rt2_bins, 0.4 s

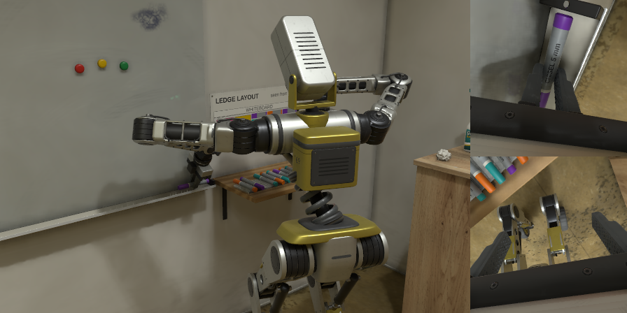R 280 -140 184, 0 0 -100, 0 -100 0, 110. L 418 321 16, 47 19 -86, -80 -32 -50, 17. Base. Camera -1252 564 608, 93 -23 -28, -24 -97 -1

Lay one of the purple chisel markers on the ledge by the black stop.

0 128 128 128 128 128 128 0 129 128 127 128 128 128 181 128 128 128
